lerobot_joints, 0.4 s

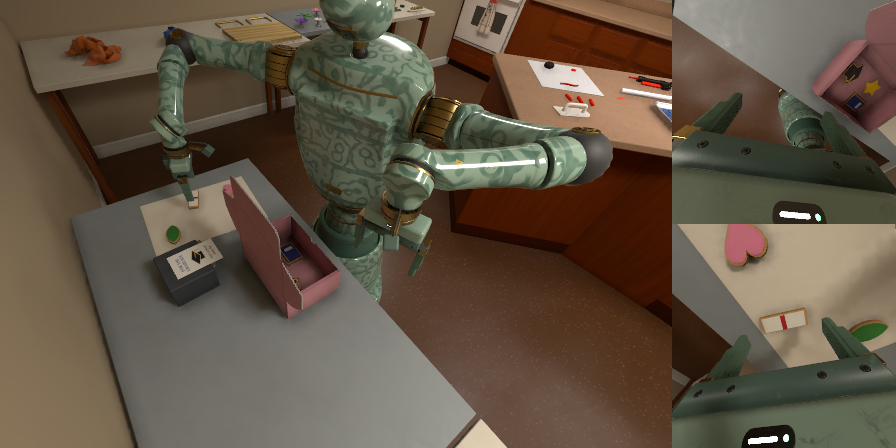R joints 111 76 -121 119 107 -85 111, 396 -374 68, 0 0 -100, 68 73 0, 100. L joints 137 59 -119 117 141 -103 86, 430 280 247, 1 0 -100, 1 -100 0, 110. Torso joints 287. Base. Camera 835 368 755, -61 -31 -73, -52 85 8
{"right_j1.pos": 111.0, "right_j2.pos": 76.3, "right_j3.pos": -120.8, "right_j4.pos": 119.2, "right_j5.pos": 107.5, "right_j6.pos": -85.3, "right_j7.pos": 110.7, "right_grip.pos": 91, "left_j1.pos": 137.4, "left_j2.pos": 58.6, "left_j3.pos": -118.8, "left_j4.pos": 117.3, "left_j5.pos": 140.7, "left_j6.pos": -102.8, "left_j7.pos": 85.7, "left_grip.pos": 100, "t1.pos": 286.8, "forward.pos": 0.0, "left.pos": 0.0, "turn_left.pos": 0.0}

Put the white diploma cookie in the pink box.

{"right_j1.pos": 110.8, "right_j2.pos": 76.5, "right_j3.pos": -120.7, "right_j4.pos": 118.8, "right_j5.pos": 107.1, "right_j6.pos": -85.2, "right_j7.pos": 110.4, "right_grip.pos": 91, "left_j1.pos": 137.4, "left_j2.pos": 58.5, "left_j3.pos": -118.8, "left_j4.pos": 117.3, "left_j5.pos": 140.7, "left_j6.pos": -102.8, "left_j7.pos": 85.8, "left_grip.pos": 100, "t1.pos": 286.8, "forward.pos": 0.0, "left.pos": -0.1, "turn_left.pos": 0.0}
